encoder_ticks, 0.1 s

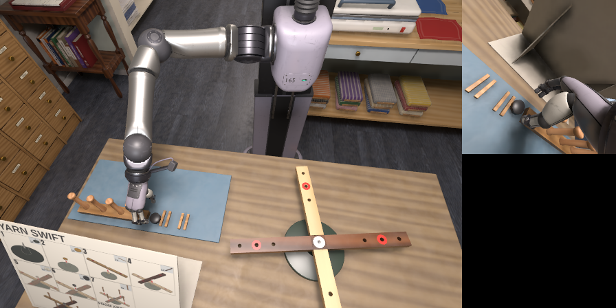R joints 136 70 21 86 -89 -32 26, 533 -441 83, 0 0 -100, 98 -20 0, 49, tips 12 8 105, 20 70 106, 6 70 106, -8 34 55. Torso joints 777. Base. Camera 786 -155 756, -56 -7 -83, -6 100 -5
3595,2848,2287,3021,1034,1680,2341,49,12,8,105,20,70,106,6,70,106,-8,34,55,777,0,0,2048

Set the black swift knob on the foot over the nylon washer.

3585,2844,2284,3021,1028,1693,2350,50,13,8,105,20,70,106,6,71,106,-8,34,55,777,0,0,2048
